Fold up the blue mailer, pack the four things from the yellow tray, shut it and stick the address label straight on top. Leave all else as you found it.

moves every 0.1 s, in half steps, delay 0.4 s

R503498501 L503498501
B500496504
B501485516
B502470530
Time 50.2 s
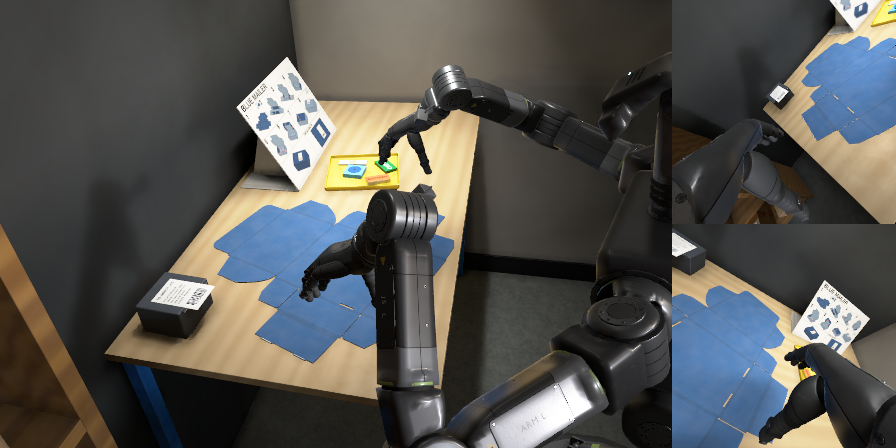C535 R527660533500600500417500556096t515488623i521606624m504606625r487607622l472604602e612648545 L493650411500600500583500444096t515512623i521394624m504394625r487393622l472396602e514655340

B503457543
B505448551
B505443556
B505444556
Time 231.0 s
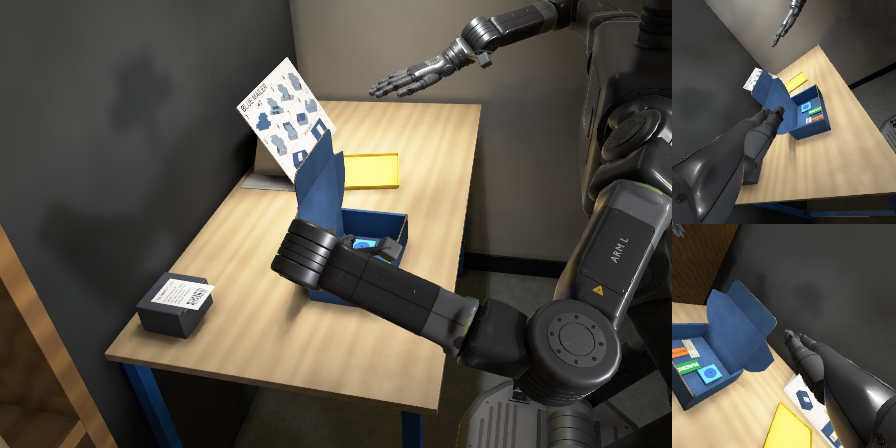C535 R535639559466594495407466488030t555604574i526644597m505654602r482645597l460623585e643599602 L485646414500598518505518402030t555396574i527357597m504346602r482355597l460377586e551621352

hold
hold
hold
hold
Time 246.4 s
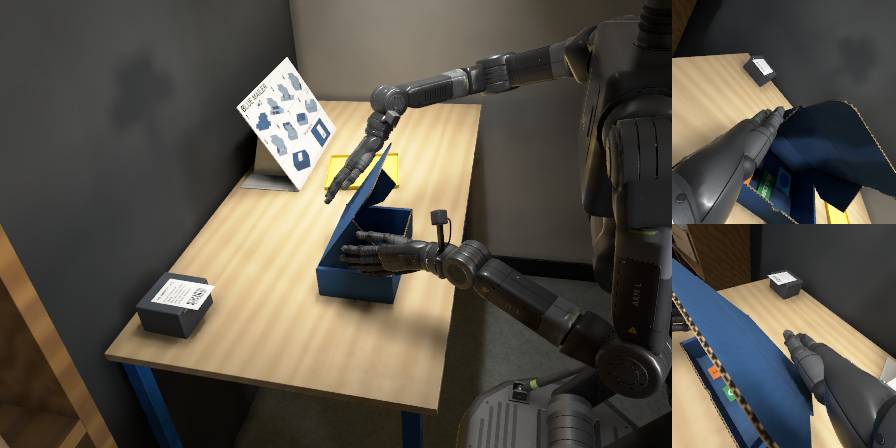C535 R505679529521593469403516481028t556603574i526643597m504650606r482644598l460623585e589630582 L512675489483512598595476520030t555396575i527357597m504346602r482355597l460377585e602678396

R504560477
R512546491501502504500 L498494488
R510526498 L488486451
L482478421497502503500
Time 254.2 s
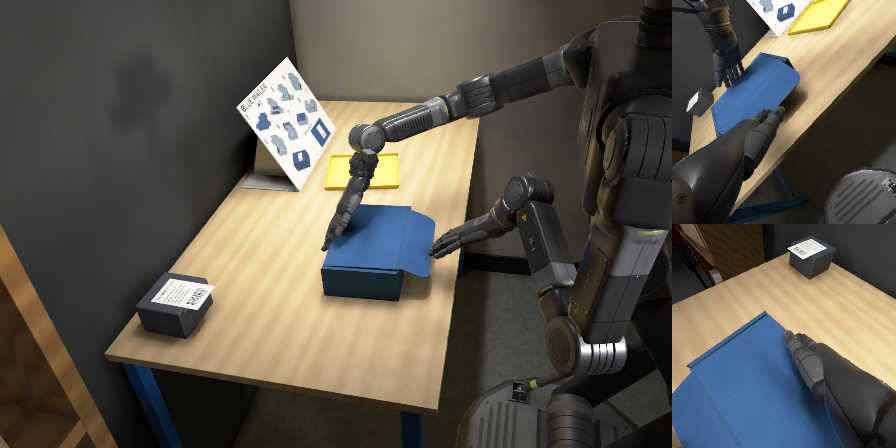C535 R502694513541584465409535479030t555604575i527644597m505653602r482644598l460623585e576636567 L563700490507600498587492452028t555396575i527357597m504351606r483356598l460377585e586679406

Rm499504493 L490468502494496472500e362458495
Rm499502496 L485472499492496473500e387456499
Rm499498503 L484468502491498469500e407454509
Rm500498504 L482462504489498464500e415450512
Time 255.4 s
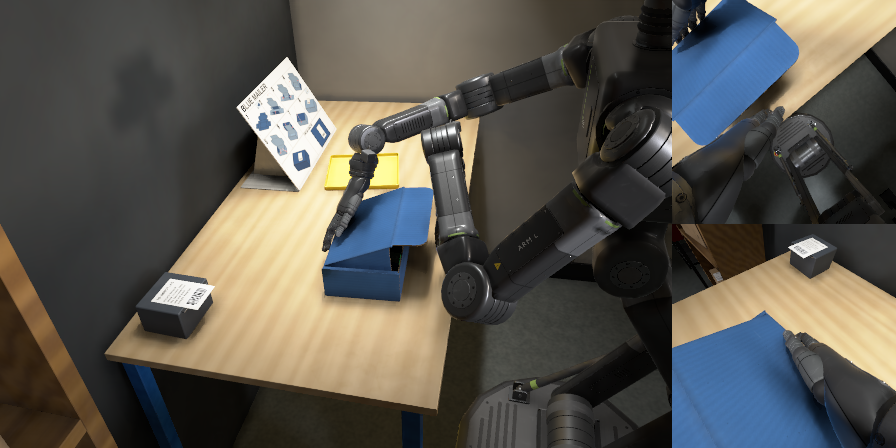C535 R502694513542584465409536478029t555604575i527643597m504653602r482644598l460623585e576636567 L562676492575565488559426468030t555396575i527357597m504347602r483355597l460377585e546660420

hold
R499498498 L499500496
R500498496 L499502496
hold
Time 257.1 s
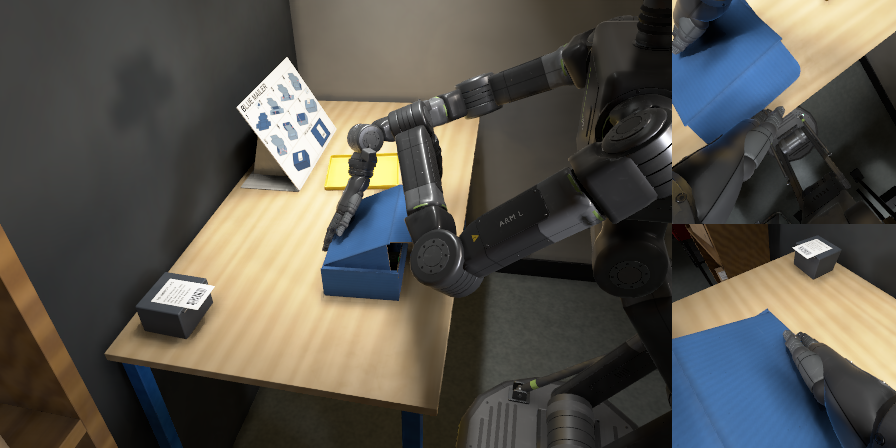C535 R503694514543584466410536475031t555604575i526646593m504653602r482644598l460623585e576636567 L555662498586550489547415474029t555396575i527357597m504349605r483356598l460377585e534647424

Ri502495506l501499502 L463538505504500518500r499497496e486478486
Ri502495506 L463538505504500516500m501500499r499497496e495490491
Ri502494507 L467532504502500512500m501501500
Rl501500501 L481518501503500508500m501499498r500496496
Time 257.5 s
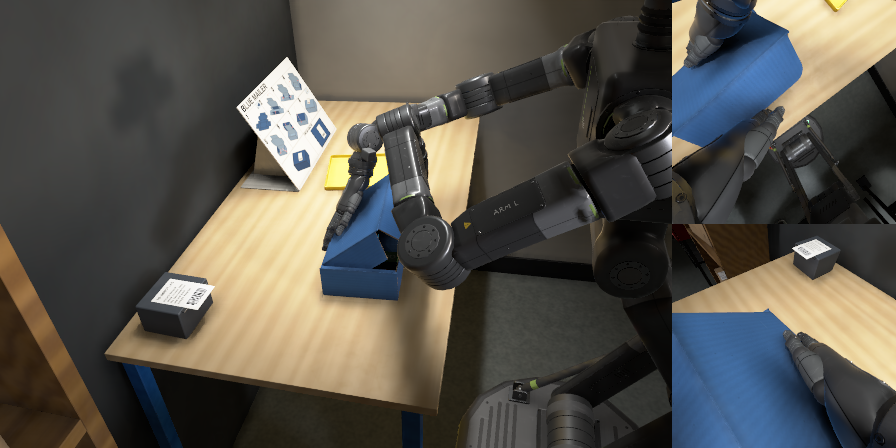C535 R502694514542584466410535475031t555604575i525646593m504653602r482644598l459623584e576636567 L548666500582556490552419473029t555396575i527357597m504348604r483357600l460377585e528640422

Rl501499501 Lm500496494r500497497
Ri501495505l501498502
Rl501496504 Lm499496495r500502502
Rl500501498 L500498500m500497497
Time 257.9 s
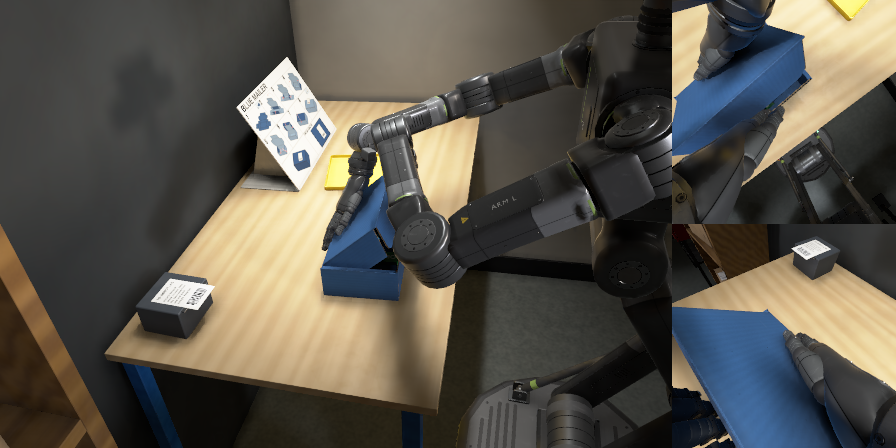C535 R502694514542584466410535475030t555604575i527644596m504653602r482644598l460623585e576636567 L540673501578563491558424472029t555396575i527357597m505349604r482355597l460377585e527637420

hold
Ri500500501l499503495 Lm500498498r500499498
Ri500500501l499502496 Lr500501500
R508510497501498508500i500500501l499502496 L506498500
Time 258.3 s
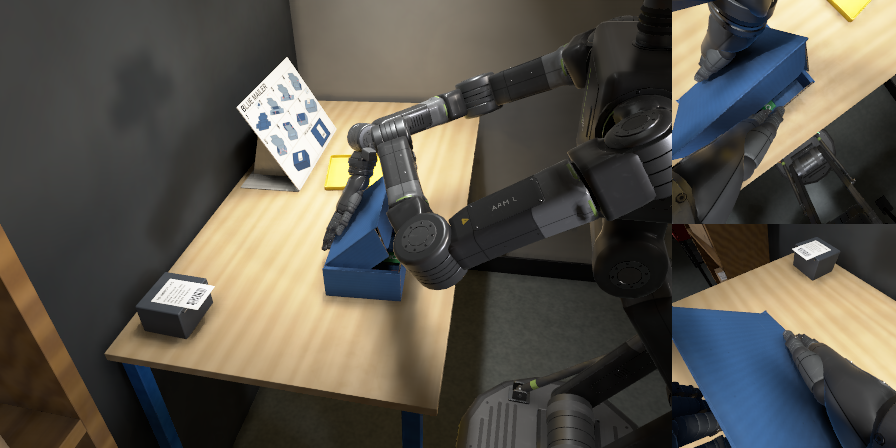C535 R502694514542584466410535475028t555604575i527640600m504653602r482644598l462620589e576636567 L540674501577563491559424472030t555396575i527357597m504347601r482355598l460377585e527637420

R508518497506498521500i500497503l499502495 L510500498r500496495
R508524497506500528500i500499501 L510500498501498502500
R508524497506500528500i499496503l499501497
R508524497507498530500i499498501l500500501 L500498500500500500500m500499499
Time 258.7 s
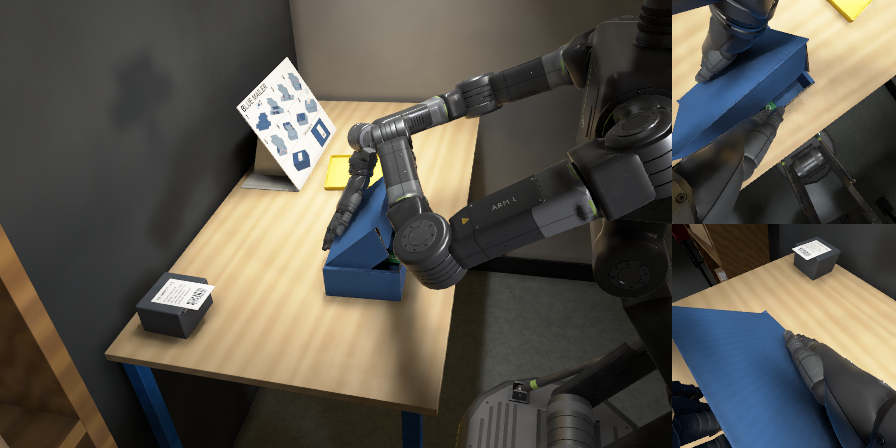C535 R503694514542584466410535475029t555604575i527642599m504653602r482644598l461621588e576636567 L540674501577563491559424472030t555396575i527357597m504346601r483360603l460377585e527637420

R508526497508498529500i499500499l500499503
R506528498508500529500i500500499l500499502 Lr500501500
R504528499507500530500 Lr500497496
R502526499507498530500i500501499
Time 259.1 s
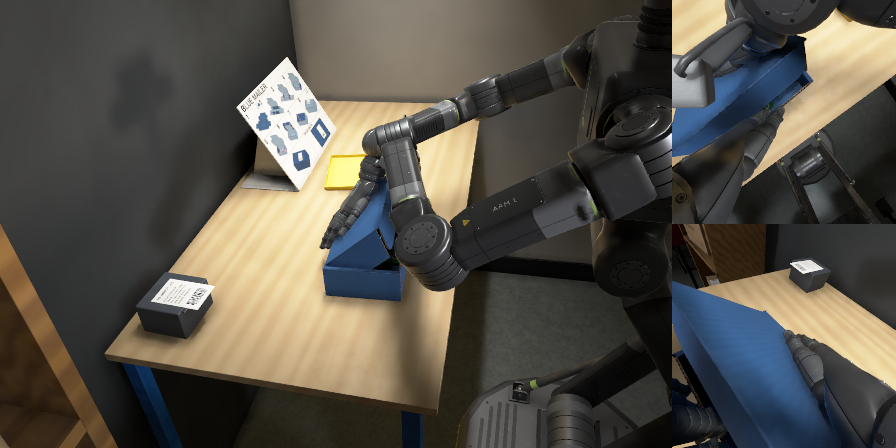C535 R502697514526592469405519476028t556604574i527642599m504653602r482644598l460623583e582639571 L542674501577564492560425472030t555396575i527357597m504346601r483358601l460377585e527638420

R500528500509498531500i500503498
R500530500509500531500
R502532499509500531500 L494496500
R513526495508500527500t501499501 L499492498m501496495r500501500
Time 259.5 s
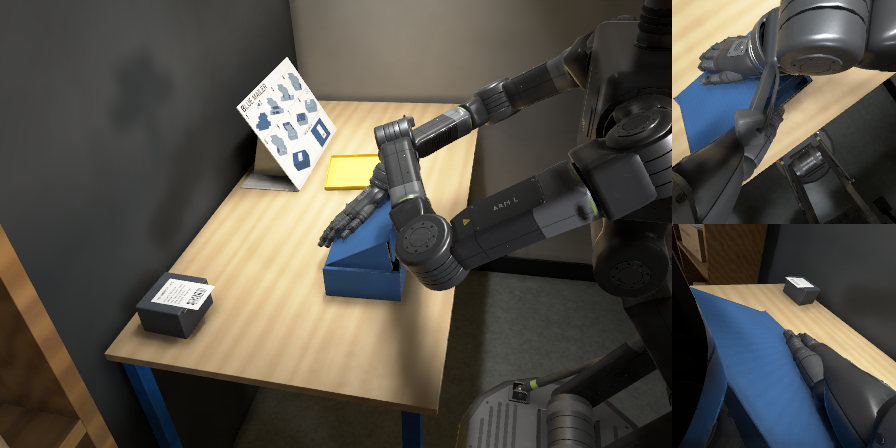C535 R501702514503597474403496476027t555604574i527641599m504653602r482644598l460622586e588643573 L542674501577563492559424472029t555396575i527357597m504348603r483359602l460377585e527638420

R527518492507500525500t502499501 L508488497r499497496
R531516493507498525500 L517486494m501494493
R526516495507498525500t503498501 L523484494m500493492
R518518496505500526500t503498501 L535478481503500508500m500495493
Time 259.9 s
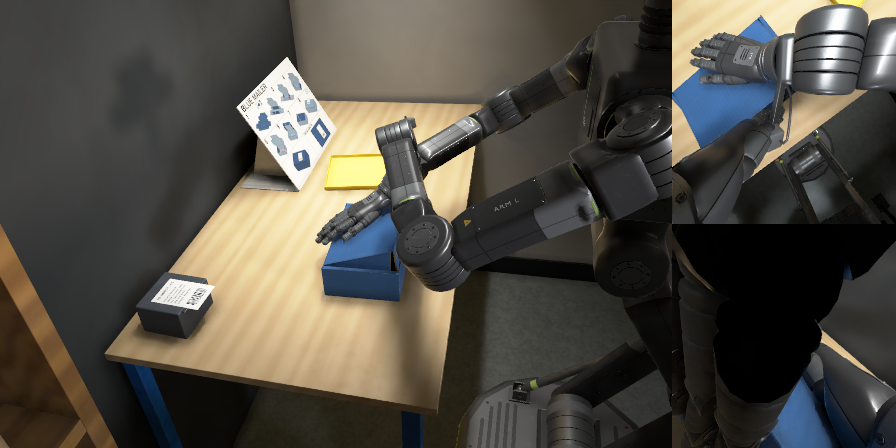C535 R499704515484596479405479475029t554605574i527644597m504653602r482644598l460622586e594649572 L543674501578562491558423472028t555396575i527357597m504350606r483358601l460377585e527638420

R511518496505500526500i501498502 L547472466502500512500r500497496
R505520496507500525500i501498502 L547476449505502519500m499502502r500501500
R501520497506500523500t502499500i500498502 L539484437507502525500m499503504r500497496
R501516497506500515500 L528490430508502529500m500503504
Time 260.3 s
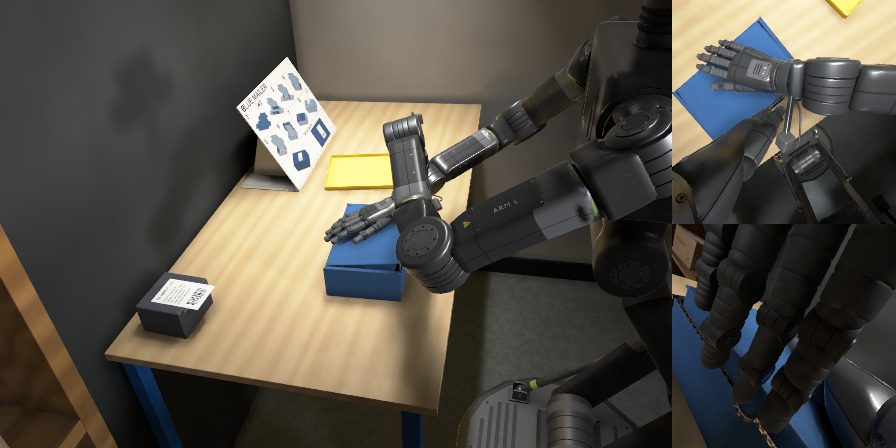C535 R502707514467593483411463474030t555604575i526645595m504653602r482644598l460622586e604657571 L547672500577564492560425472031t555396575i527357597m505344599r482358601l460377585e527638419

R504514499 L520494433508502529500
Rt501500500 L513500436508502529500
R504514499501500504500i500501500 L507502438508502529500
Ri500500501 L503500456505502519500
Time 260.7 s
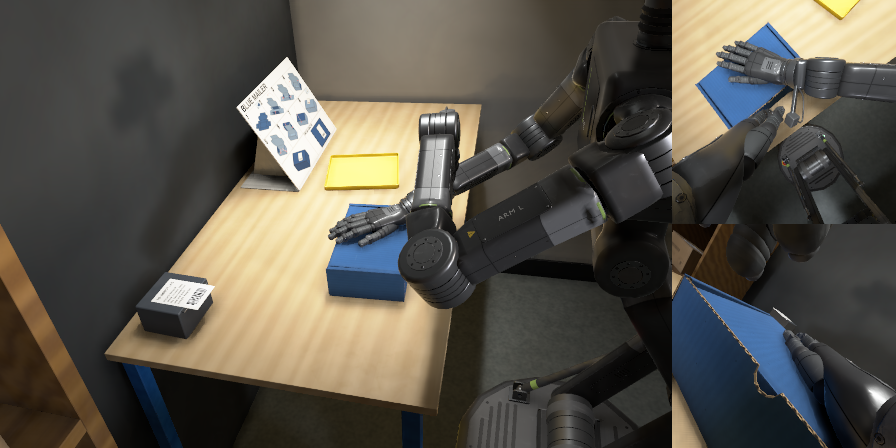C535 R502709514452587485418450473030t556603575i527643597m504653602r482644598l460622586e612665564 L555668489566575495571436469030t555396575i527357597m504346600r483359603l460377585e527638410

Ri499500500 L502500482
Ri500501499 L500500500500500500500
L499500503500500500500
Ri500499500
